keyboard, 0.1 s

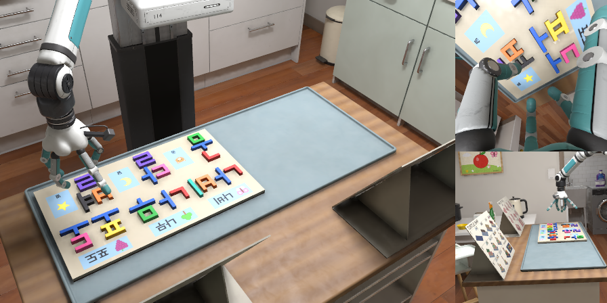R -350 748 803, 1 100 0, -84 0 -55, 60, tips 0 -38 147, 110 -35 132, 23 31 147, -22 31 147, -112 -36 130. Base. Camera 1698, 1 65 76, 100 -1 0

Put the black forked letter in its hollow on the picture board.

> r6
